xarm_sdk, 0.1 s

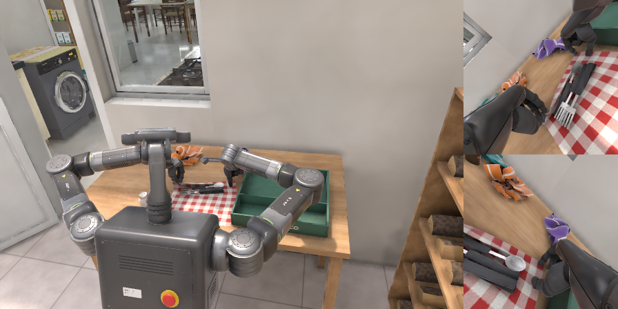R 610 -69 780, 0 0 -100, 98 18 0, 14, tips 15 26 124, 15 67 126, 6 44 74, -10 40 66, -21 39 59. L 542 143 814, 0 0 -100, -97 26 0, 0, tips 15 -47 121, 22 -58 125, 4 -56 124, -12 -52 122, -28 -55 110. Base. Camera -451 -347 1605, 82 21 -53, 20 -98 -6
right.set_servo_cartesian([610.0, -69.0, 780.4, -179.8, 0.1, 100.2])
right.set_gripper_position(123)
right.move_thumb(14.9, 26.3, 124.3)
right.move_index(15.0, 66.6, 125.6)
right.move_middle(6.2, 43.8, 74.0)
right.move_ring(-9.6, 40.0, 65.8)
right.move_little(-21.3, 39.1, 59.4)
left.set_servo_cartesian([542.3, 143.0, 814.0, 179.8, -0.1, -105.0])
left.set_gripper_position(0)
left.move_thumb(15.3, -47.5, 120.7)
left.move_index(22.5, -57.8, 125.2)
left.move_middle(4.1, -55.5, 123.5)
left.move_ring(-12.3, -52.3, 121.7)
left.move_little(-27.7, -54.8, 109.6)
base.move(0.0, 0.0, 0.0)

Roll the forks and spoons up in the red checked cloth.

right.set_servo_cartesian([610.0, -68.8, 774.2, -179.8, 0.1, 100.3])
right.set_gripper_position(126)
right.move_thumb(14.4, 26.1, 124.7)
right.move_index(14.8, 66.9, 125.6)
right.move_middle(6.9, 43.8, 74.2)
right.move_ring(-9.7, 40.0, 65.5)
right.move_little(-21.1, 39.1, 59.5)
left.set_servo_cartesian([542.2, 143.1, 814.1, 179.8, 0.0, -105.0])
left.set_gripper_position(2)
left.move_thumb(17.9, -63.3, 112.6)
left.move_index(20.4, -42.8, 119.1)
left.move_middle(4.6, -51.5, 121.7)
left.move_little(-27.6, -55.2, 109.7)
base.move(-0.1, 0.0, 0.0)
